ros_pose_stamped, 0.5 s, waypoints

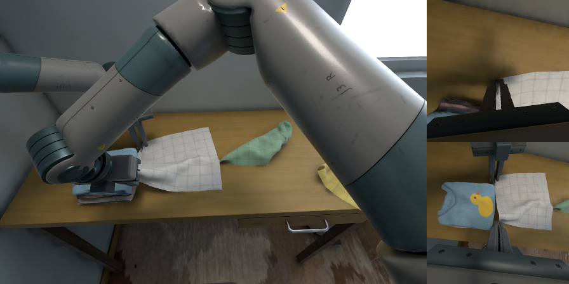R 430 197 930, 37 -6 -93, -1 -100 6, 2. L 630 227 853, -1 0 -100, 33 -95 0, 12. Base. Head -3 49. Camera 134 -1 1418, 66 -3 -75, -5 -100 0
right_pose: {position: {x: 0.4303, y: 0.1973, z: 0.9296}, orientation: {x: 0.982, y: -0.002, z: 0.187, w: 0.031}}
right_gripper: {position: 0.0018}
left_pose: {position: {x: 0.6296, y: 0.2271, z: 0.8535}, orientation: {x: 0.986, y: 0.165, z: -0.005, w: 0.001}}
left_gripper: {position: 0.0115}
base: {forward: 0.0000, left: 0.0000, turn_left: 0.000}
head: {pan: -0.050, tilt: 0.851}

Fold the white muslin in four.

right_pose: {position: {x: 0.4303, y: 0.1972, z: 0.9298}, orientation: {x: 0.982, y: -0.002, z: 0.187, w: 0.031}}
right_gripper: {position: 0.0003}
left_pose: {position: {x: 0.6311, y: 0.2200, z: 0.8523}, orientation: {x: 0.987, y: 0.163, z: -0.002, w: 0.002}}
left_gripper: {position: 0.0055}
base: {forward: 0.0000, left: 0.0002, turn_left: 0.000}
